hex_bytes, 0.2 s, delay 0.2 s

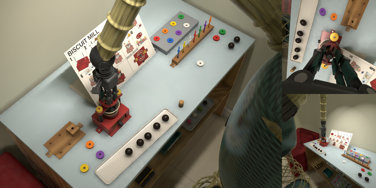R -128 1078 731, 0 100 0, -77 0 64, 30. Base. Camera 2062, 0 83 56, 100 0 0

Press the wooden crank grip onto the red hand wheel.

77E79B7107F880A82CB58800800800
